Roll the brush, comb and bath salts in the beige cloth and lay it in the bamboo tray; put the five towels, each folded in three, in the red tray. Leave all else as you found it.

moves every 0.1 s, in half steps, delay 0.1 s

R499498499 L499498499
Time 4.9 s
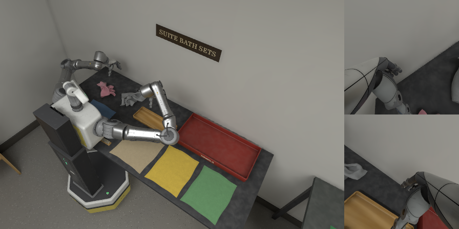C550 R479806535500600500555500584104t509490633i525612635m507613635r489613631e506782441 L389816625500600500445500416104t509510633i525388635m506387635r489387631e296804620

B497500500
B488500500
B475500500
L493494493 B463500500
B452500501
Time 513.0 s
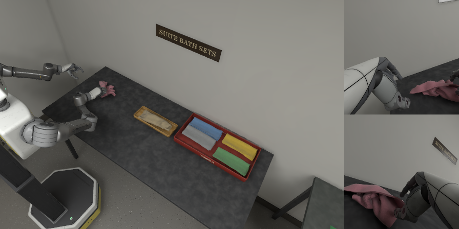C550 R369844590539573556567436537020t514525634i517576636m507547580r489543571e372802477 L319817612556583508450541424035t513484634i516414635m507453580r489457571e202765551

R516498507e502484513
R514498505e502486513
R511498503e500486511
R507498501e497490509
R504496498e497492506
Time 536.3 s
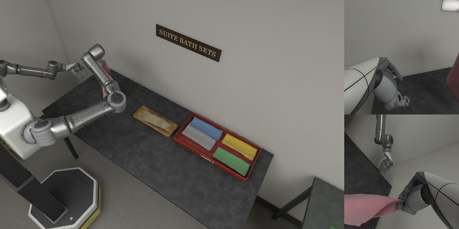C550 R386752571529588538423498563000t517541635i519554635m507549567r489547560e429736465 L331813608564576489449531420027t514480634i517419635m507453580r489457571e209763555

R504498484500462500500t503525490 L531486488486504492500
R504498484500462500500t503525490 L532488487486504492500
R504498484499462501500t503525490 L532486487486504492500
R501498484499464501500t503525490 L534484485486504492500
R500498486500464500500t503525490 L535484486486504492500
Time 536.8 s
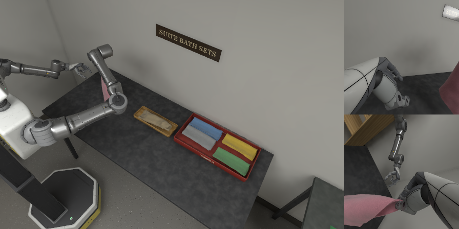C550 R386752568514588545406498533000t517541635i519554635m507549567r489547560e430737462 L339810605569569476448524418027t514480634i517419635m507453580r489457571e214762558

R503498486500464500500t503525490 L535486486483506492500
R503498486499466501500t503525490 L532486487483506492500
R503498486499468501500t503525490 L534486485484504490500
R501498487499468499500t503525490 L534486485486504492500
R501498487499470499500t503525490 L534486485486504492500
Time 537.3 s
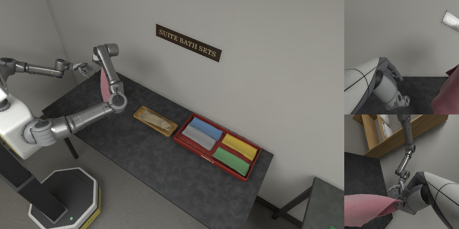C550 R386751565499588547400497503000t517541635i519554635m507549567r489547560e429738464 L348806602572559464446516417027t514480634i517419635m507453580r489457571e221762561

R503498489500470500500t503525490 L532486487486504492500
R503498489500472500500t503525490e486490520 L532486487486504492500
R503498489499474499500t503525490 L532486487486504492500e533512506
R503498489499476499500t503525490 L529488487487504493500e530512504
R501498490500476500500t503525490 L527488487487504493500e531512505
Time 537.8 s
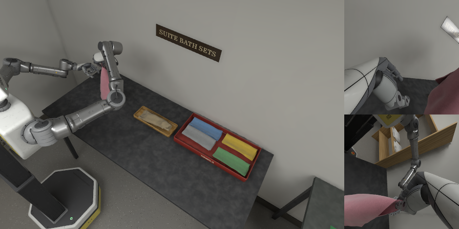C550 R386751563487588545403498477000t517541635i519554635m507549567r489547560e426737468 L357803598575548454443509418027t514480634i517419635m507453580r489457571e228764563

R500498492500478500500t503525490 L525488488487504493500
R500498492500480500500t503525490 L524490490489502495500
R500498492500482500500t503525490 L524490490491502495500
R501498490499484499500t503525490 L521492490491502495500
R500498492499484499500t503525490 L518492490491502495500
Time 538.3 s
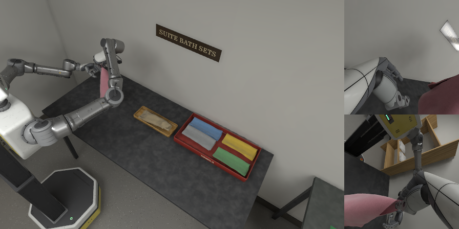C550 R385752561479588543409498459000t517541635i519554635m507549567r489547560e423736472 L364800596576538447441504419027t514480634i517419635m507453580r489457571e233766564

R501498493500486500500t503525490 L517492491493502496500
R500498494500488500500t503525490 L515492493494502497500
R500498494500492500500t503525490 L513494493494502497500
R500498494500494500500t503525490 L510494493
R501498493500494497500t503525490 L507496493497500497500
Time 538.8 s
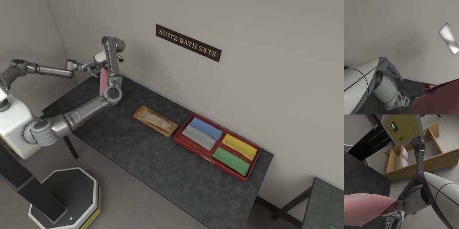C550 R385752561474588540414497449000t517541635i519554635m507549567r489547560e420735475 L368799595576532443440500420027t514480634i517419635m507453580r489457571e237767564

Rt503525490
R500498494500498500500t503525490 L501496496
Rt503525490
Rt503525490
Rt503525490
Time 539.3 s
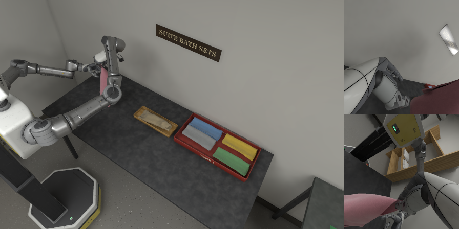C550 R385751560474588539415498447000t517541635i519554635m507549567r489547560e419734476 L368798594576531443440500420027t514480634i517419635m507453580r489457571e238768564

R500498497t503525490 L500498497
Rt503525490
Rt503525490
Rt503525490
Rt503525490
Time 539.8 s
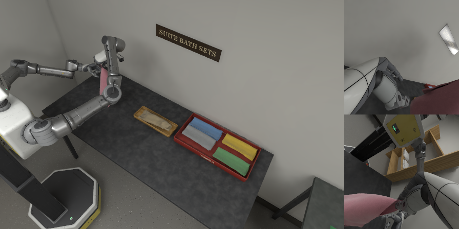C550 R385751560474588539415498447000t517541635i519554635m507549567r489547560e419734476 L368798594576531443440500420027t514480634i517419635m507453580r489457571e238768564

Rt503525490
Rt503525490
Rt503525490
Rt503525490
Rt503525490
Rt503525490
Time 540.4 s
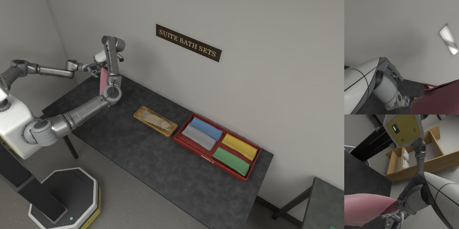C550 R385751560474588539415498447000t517541635i519554635m507549567r489547560e419734476 L368798594576531443440500420027t514480634i517419635m507453580r489457571e238768564

Rt503525490
Rt503525490
Rt503525490
Rt503525490
Rt503525490
